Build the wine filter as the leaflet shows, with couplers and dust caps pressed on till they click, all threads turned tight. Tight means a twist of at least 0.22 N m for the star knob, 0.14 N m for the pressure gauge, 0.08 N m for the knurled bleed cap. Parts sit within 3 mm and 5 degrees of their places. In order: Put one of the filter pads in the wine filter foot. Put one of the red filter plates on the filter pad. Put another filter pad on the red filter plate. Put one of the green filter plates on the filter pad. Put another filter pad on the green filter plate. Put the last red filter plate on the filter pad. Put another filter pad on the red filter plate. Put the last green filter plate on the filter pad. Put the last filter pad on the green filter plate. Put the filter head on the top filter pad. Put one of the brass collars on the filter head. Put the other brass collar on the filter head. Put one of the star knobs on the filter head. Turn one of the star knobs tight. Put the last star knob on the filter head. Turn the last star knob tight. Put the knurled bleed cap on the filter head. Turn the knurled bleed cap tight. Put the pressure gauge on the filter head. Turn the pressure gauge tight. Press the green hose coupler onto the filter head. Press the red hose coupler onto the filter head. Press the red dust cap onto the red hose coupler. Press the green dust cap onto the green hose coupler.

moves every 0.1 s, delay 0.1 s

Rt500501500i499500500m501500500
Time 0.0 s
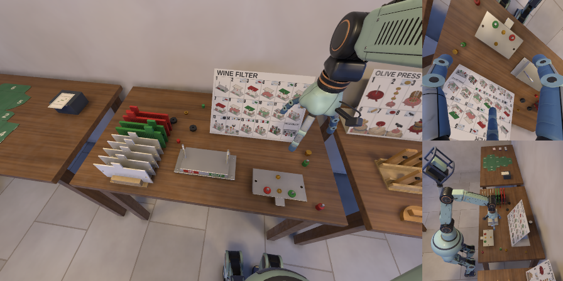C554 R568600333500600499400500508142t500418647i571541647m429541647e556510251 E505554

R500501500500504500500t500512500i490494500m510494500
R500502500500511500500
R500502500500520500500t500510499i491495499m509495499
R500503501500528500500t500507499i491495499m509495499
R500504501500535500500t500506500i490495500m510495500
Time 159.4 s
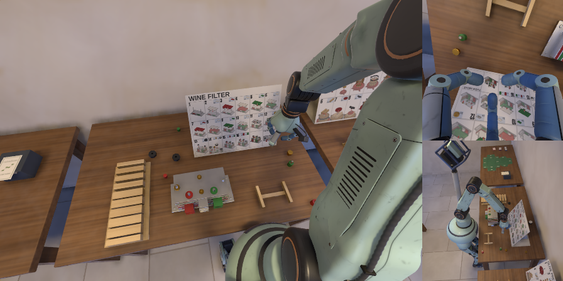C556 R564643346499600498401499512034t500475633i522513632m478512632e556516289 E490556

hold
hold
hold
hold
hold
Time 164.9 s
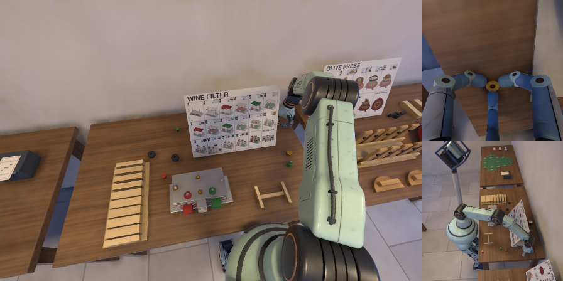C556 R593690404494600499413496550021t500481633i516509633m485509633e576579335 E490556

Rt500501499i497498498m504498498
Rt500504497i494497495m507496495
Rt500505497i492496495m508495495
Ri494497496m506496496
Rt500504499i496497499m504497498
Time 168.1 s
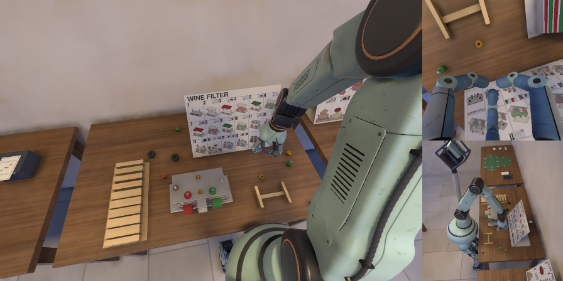C556 R553653340490599496421494561015t500484633i514508632m486508632e554518294 E490556

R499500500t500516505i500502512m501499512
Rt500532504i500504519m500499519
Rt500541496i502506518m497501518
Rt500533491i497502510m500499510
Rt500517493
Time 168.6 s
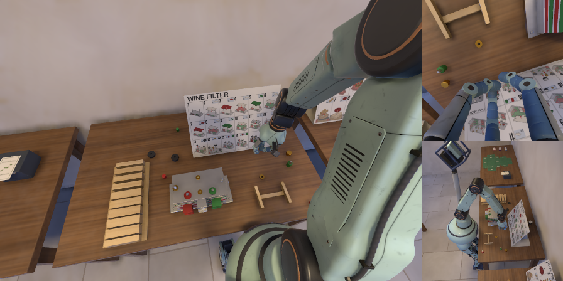C556 R553653340490599497421495561021t500515639i517513652m483509652e554518294 E490556

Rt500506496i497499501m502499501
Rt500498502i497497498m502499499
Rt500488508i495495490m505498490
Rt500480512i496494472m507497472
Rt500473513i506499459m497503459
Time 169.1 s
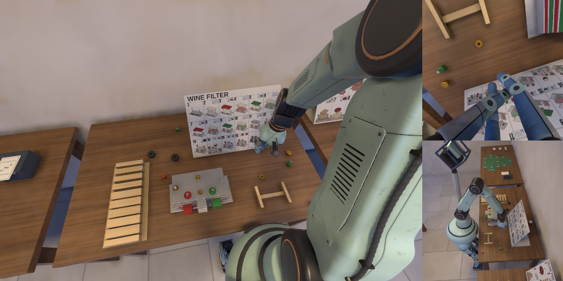C556 R553653340490599497421495561021t500528635i510510652m488506653e554518294 E490556

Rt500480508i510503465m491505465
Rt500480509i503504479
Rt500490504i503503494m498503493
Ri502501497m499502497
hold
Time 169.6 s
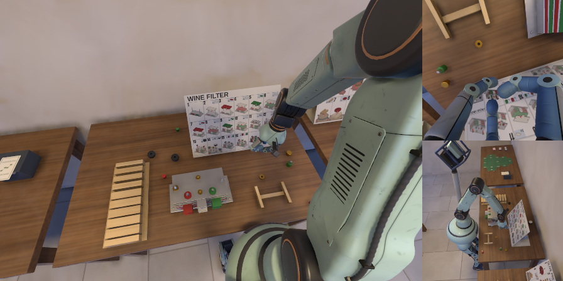C556 R553653340490599497421495561009t500502646i515509611m484509610e554518294 E490556

R501504497500498498500
R502510493499495494500
R504520486497493489500
R506529480496491486500
R508532477496490486500
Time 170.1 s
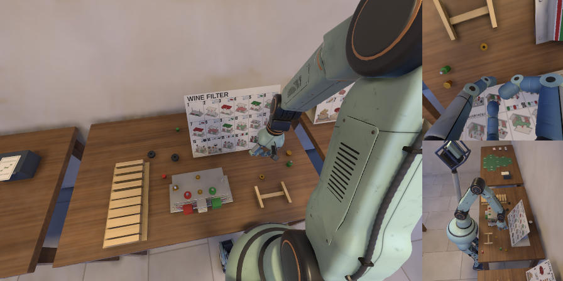C556 R554658336500600494417503556009t500500647i517509609m484510608e552520297 E490556

R509532475496491486500
R507527480497493489500
R504523489498494494500
R502514496
R501506499
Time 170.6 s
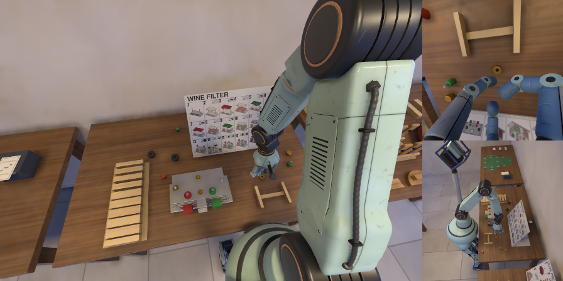C556 R559673325522597489412524541009t500500647i517509609m484510608e547529308 E490556

R500501499
hold
hold
hold
R503509499500500499500
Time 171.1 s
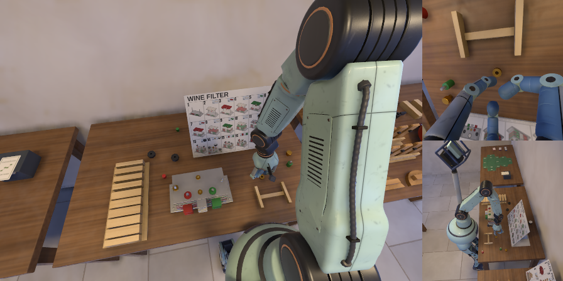C556 R559675325522597489412524541009t500500647i517509609m484510608e546530309 E490556

R504518499
R503520499
R503516499
R502514499
R500511500
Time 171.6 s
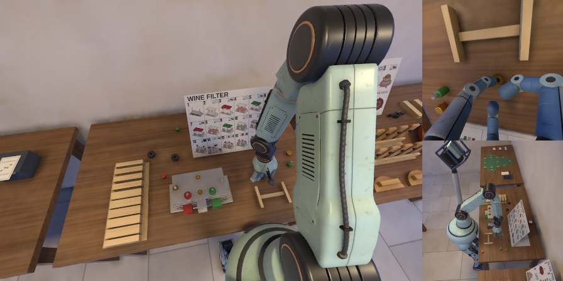C556 R560683324523597489412525541009t500500647i517509609m484510608e547536316 E490556

R499506500
hold
hold
R500503501
R500500501
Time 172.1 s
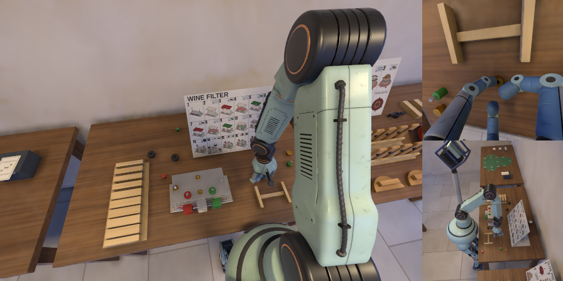C556 R560684324523597490412525541009t500500646i517509609m484510608e546538317 E490556

R499498502
R499497503t500499500
R498497507
R496498512
R494500516t500501500
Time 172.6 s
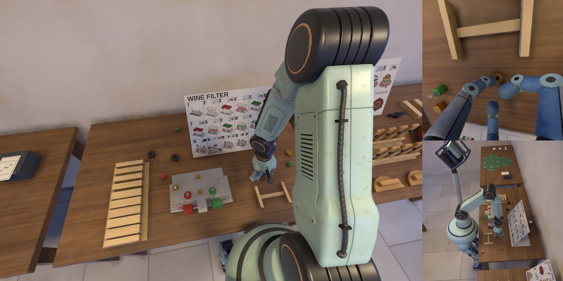C556 R560683327523597489412525541010t500499647i517509609m484510608e546537317 E490556

R494500517t500501500
R495500515
R496500511
R498500506
hold
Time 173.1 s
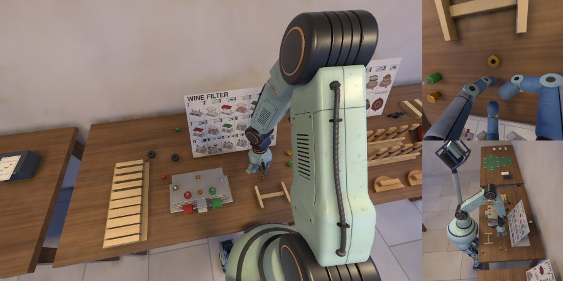C556 R557683334523597489412525541009t500500647i517509609m484510608e545539318 E490556

hold
hold
R500492500
R500486500
R500489499
hold
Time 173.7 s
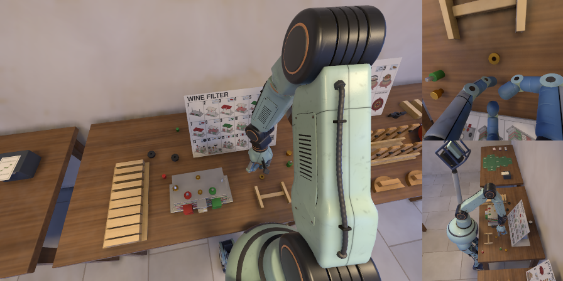C556 R557680334523597490412525541009t500500647i517509609m484510608e545536316 E490556

hold
hold
Rt500496502i501501504m499500504
Rt500477507i508505521m491504521
Rt500447507i529517536m471516537
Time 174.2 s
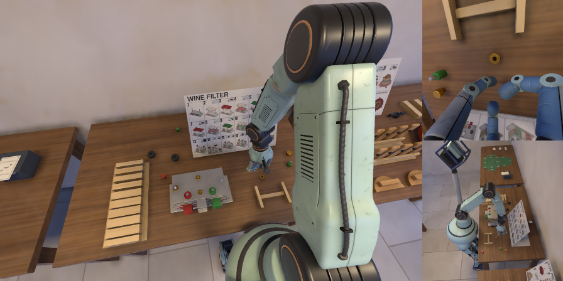C556 R557679334523597490412525541010t500500647i517509609m484510609e545535315 E490556

Rt500436501i543525532m457525533
Rt500446494i544526516m455526516
hold
Rt500484494
Rt500493497i504502499
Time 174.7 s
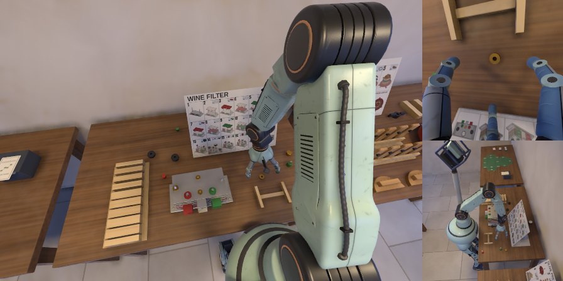C556 R557679334523597490412525541137t500425649i567539648m433538648e545535315 E490556

hold
R500497501500501500500t500511500i490494500m510495500
R499492502500504502500t500514500
R498492502501507505500i491495499m509495499
R499497501501509508500t500507499i491495499m508495499
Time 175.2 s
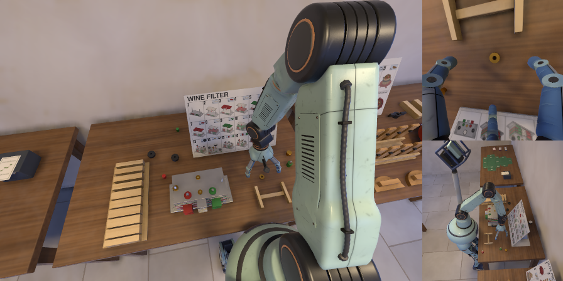C556 R557678334521597489413524543127t500428647i562536647m438536648e545534314 E490556

R500500501500510509500t500505500i491495500m509495500
R501499501500511510500t500505500i490494500m510494500
R501500501500510509500t500506500i489494500m510494500
R500504501500508506500t500507500i490494500m510494500
R499505501500505504500t500508500i490494500m510494500
